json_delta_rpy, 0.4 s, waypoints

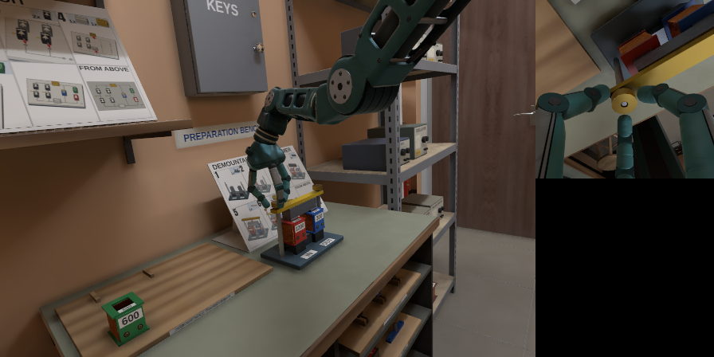R 590 -198 995, -13 -6 -99, -90 -42 15, 36, tips 0 -28 153, 22 13 152, -23 13 153. Base. Camera 126 383 1203, 63 -75 -20, -78 -62 -11

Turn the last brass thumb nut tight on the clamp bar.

{"arm": {"position": {"x": -0.3, "y": -1.1, "z": -2.4}, "rotation": {"roll": 3.2, "pitch": -7.5, "yaw": 39.3}, "grip": 0.28, "thumb": {"thumb_x": 0.0, "thumb_y": -0.9, "thumb_z": 0.0}, "index": {"index_x": 3.0, "index_y": 1.3, "index_z": 0.0}, "middle": {"middle_x": -3.2, "middle_y": 1.8, "middle_z": -0.7}}, "base": {"forward": -0.1, "left": 0.0, "turn_left": 0.0}}
